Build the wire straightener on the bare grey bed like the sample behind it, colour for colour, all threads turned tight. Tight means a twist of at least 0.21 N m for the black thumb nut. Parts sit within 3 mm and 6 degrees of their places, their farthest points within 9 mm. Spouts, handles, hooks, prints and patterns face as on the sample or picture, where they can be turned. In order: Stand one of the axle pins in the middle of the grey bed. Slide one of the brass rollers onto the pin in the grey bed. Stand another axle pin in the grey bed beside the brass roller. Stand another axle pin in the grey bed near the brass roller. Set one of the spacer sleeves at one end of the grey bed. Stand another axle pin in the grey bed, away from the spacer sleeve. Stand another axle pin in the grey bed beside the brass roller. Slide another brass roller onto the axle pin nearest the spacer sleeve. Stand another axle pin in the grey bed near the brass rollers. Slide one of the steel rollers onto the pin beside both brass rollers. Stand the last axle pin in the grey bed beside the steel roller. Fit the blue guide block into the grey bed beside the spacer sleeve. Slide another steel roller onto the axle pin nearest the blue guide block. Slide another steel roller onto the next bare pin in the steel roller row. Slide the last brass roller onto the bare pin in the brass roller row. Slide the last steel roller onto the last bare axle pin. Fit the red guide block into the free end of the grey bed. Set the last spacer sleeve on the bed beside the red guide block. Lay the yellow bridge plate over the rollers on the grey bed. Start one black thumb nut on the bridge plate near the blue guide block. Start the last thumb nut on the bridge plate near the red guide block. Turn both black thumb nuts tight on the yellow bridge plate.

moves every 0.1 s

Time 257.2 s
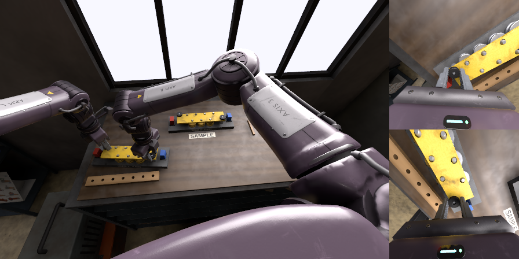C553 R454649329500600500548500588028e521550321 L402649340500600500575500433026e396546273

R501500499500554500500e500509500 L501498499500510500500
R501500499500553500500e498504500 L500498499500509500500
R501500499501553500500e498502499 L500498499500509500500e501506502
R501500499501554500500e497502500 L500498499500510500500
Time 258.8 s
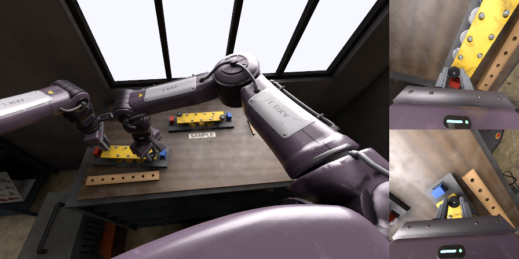C552 R454649329500600500440500420028e522552321 L402649341500600499528499404028e396546273

R501500499500554500500 L501499500501511500500
R501500499500541500500 L500499500500509500500
R501500499500519500500
R501500499500505500500 L501499500
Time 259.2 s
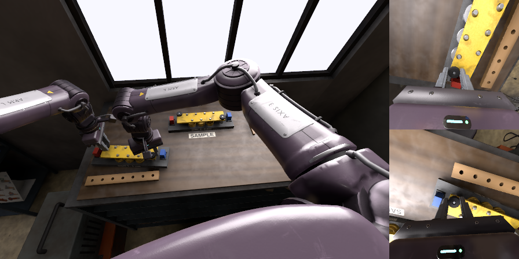C552 R454648329500600500410500457028e523555322 L402648340500600499519499402028e396545273

hold
hold
R501500499500500500510
R501500499500500500507
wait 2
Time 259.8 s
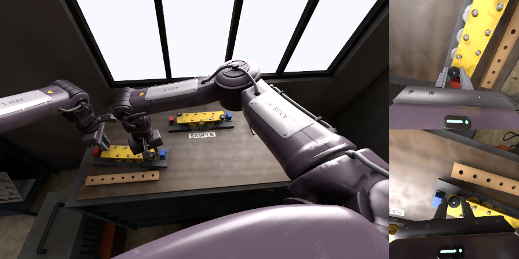C552 R454649329500600500410500457038e523555322 L402648341500600499519499402028e396545273

hold
hold
R501499500500488500500
R501499500500468500500e493489499
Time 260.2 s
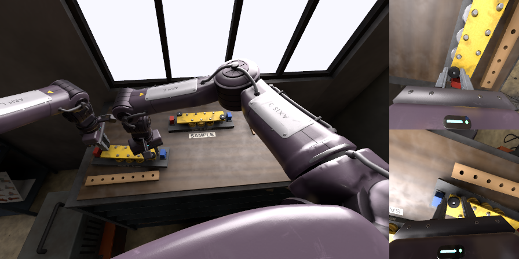C552 R454649329500600500413500451035e523554322 L402648341500600499519499402028e396545273

R501499499500455500500
R501499499500451500500
R502499499500451500500
R502499500500451500500e493484496
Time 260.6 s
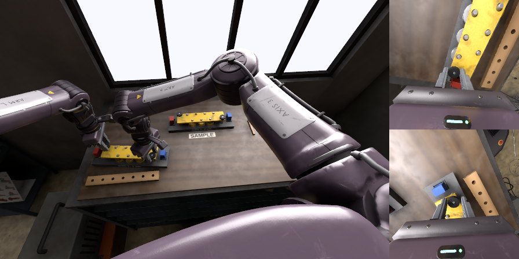C552 R454649329501600500467500406035e521549321 L402648341500600499519499402028e397545273

R501499500500451500500
R501499499500451500500
R502500499499451500500
R502499500499451500500e492486494
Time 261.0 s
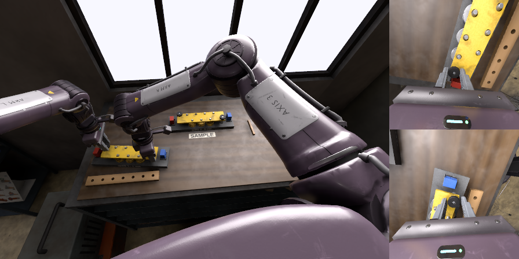C552 R454649329501600500533500405035e518542319 L402648341500600499518499402028e397545273

R501499499500450500500
R501499499500451501500e495493496
R501500499500451500500e500502500
R502500501500451500500e499503500
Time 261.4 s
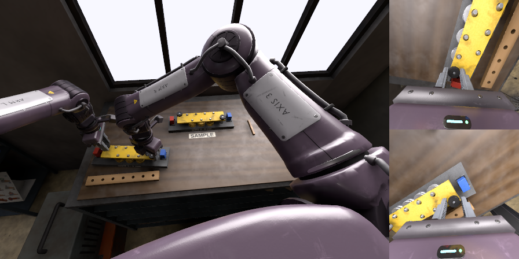C552 R454649329501600500593499463035e516538317 L402648341500600499518499402028e397545274

R501499500499451500500e498501499
R501499499500450500500e500501500
R501499499500451500500e501503501
R502499499500451500500e499502500
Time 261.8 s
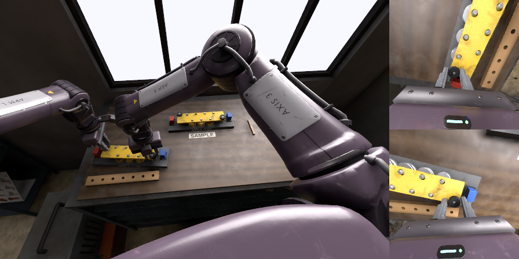C552 R454649329501600500593499537035e517538317 L402648341500600499518499402028e397545273

R502500499499451500500e498501499
R501500499499450500500e498501499
R501499500500450501500e498503500
R501499500500451501500e501502501
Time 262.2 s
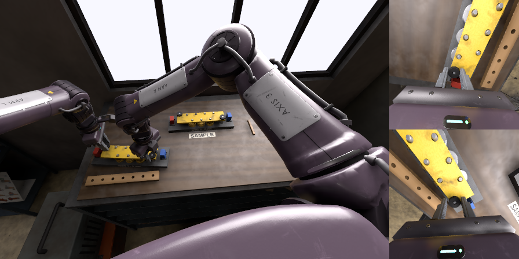C552 R454649329501600500541500591035e517538317 L402648341500600499518499402028e397545273

R502500500500462500500e500505501
R501500499500482500500
R501499499
hold
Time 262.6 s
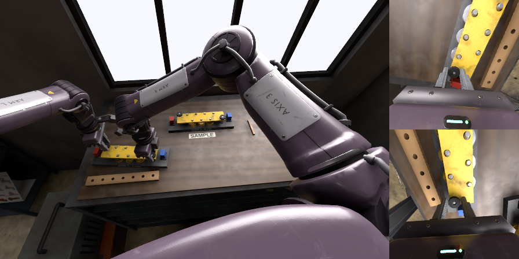C552 R454649329500600500508500600035e517539318 L402648341500600499518499402028e397545273

R502499499500501500465
hold
R501500500500500500500
hold
hold
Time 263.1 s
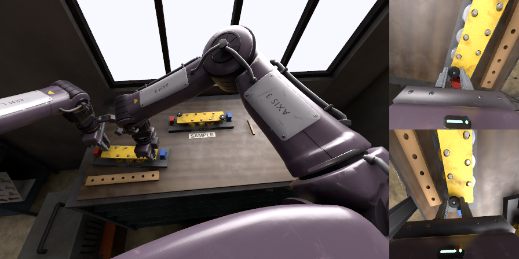C552 R454649329501600500508500600026e517539318 L402648341500600499518499402028e396545273

hold
R501500499500509500500 L501499500501501500500
R501500499500524500500 L501499500501502500500
R501500499500534500500 L501499500501503500500
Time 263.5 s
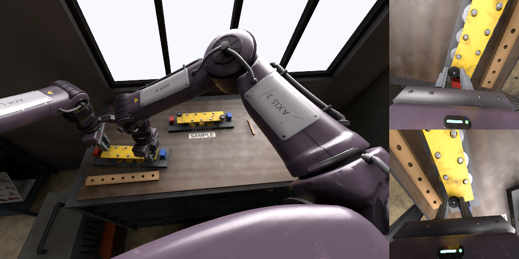C552 R454649329501600500532500595026e517540318 L402648340500600500517500401028e396545273

R501500499500537500500 L501499500500503500500
R501500499500538500500 L501499500500503501500
R501500499500538500500 L501499500501504501500
R501500499500538500500 L501499500501504500500
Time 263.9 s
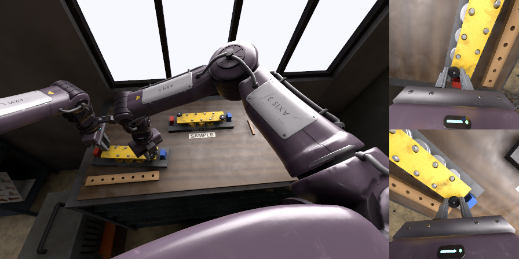C552 R454649329500600500579500561026e520546320 L402648340500600500513500401028e396545273

R501500499501538500500 L501499500500503500500
R501500499501538500500 L501499500500503500500
R501500499500537500500 L501499500500504500500
R501500499500537500500
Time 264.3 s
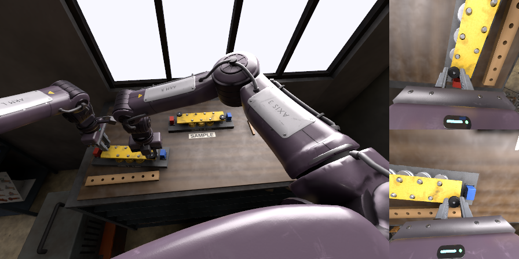C552 R454649329500600500600500508026e522551321 L402648340500600499509499400028e397544273

R501500499500538500500e498503500 L500499500501503500500
R501500499500538500500e497499499 L501499500501504500500
R501500499500537500500 L501499500501504501500
R501500499500537500500e498501499 L501499500500503501500
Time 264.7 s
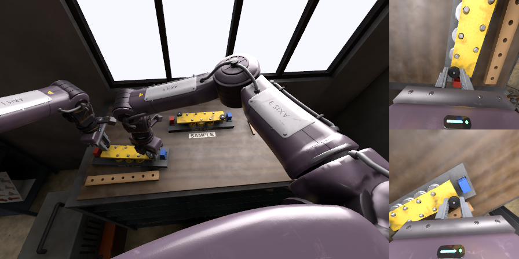C552 R454649329500600500588500452026e522552321 L402648341500600500505500400028e396544273

R501500499500538500500 L501499500500503500500
R501500499501538500500e497499499 L501499500500503500500
R501500499501538500500 L501499500500503500500
R501500499500538500500e497499500 L501499500501503500500
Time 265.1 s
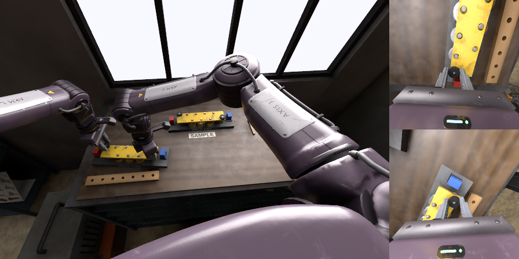C552 R454649329500600500546500411026e522552321 L402648341500600499501499400028e397544274

R501500499500538500500 L501499500501503500500
R501500499500537500500e499504499 L501499500500503500500
R501500499500538500500e497500499 L501499500500503500500
R501500499500538500500e497499499 L501499500500503500500
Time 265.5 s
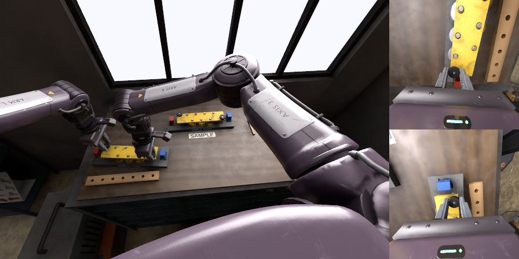C552 R454649329500600500490500400026e522552321 L402648340501600499497499400028e397544273

R501500499500538500500e497500500 L501499500501503501500
R501499499500498500500e498501500 L501499499500500500500
hold
hold
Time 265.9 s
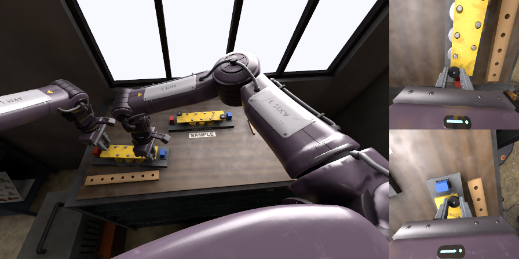C552 R454648329501600500484500401026e522551321 L402647340501600500496500400028e397543273

hold
hold
R501499499500509500500
R501499499500519500500
R502499499500524500500e498500500
